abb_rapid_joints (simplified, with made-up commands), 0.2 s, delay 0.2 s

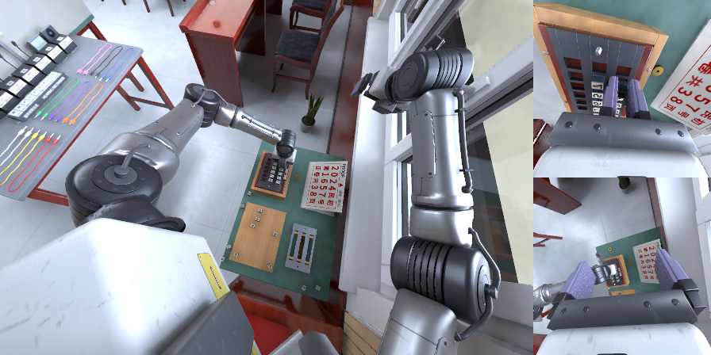R joints 79 -12 -59 57 56 -77 28, 633 205 517, 35 45 -82, 57 -80 -19, 94. L joints 50 51 -87 89 65 -61 -95, 464 326 110, 0 -3 -100, 67 -74 2, 16. Torso joints 511. Base. Head 57 68. Camera 191 48 875, 20 31 -93, 84 -54 0
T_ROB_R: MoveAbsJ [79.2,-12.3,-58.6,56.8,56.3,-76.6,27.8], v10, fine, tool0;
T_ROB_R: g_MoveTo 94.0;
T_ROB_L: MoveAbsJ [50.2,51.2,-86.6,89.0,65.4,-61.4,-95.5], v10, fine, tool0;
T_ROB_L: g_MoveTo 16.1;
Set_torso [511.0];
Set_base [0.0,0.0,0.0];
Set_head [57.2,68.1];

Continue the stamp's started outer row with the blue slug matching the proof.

T_ROB_L: MoveAbsJ [49.2,51.5,-85.5,86.5,70.2,-58.7,-100.5], v50, fine, tool0;
T_ROB_L: g_MoveTo 7.1;
Set_base [0.0,-0.1,0.0];
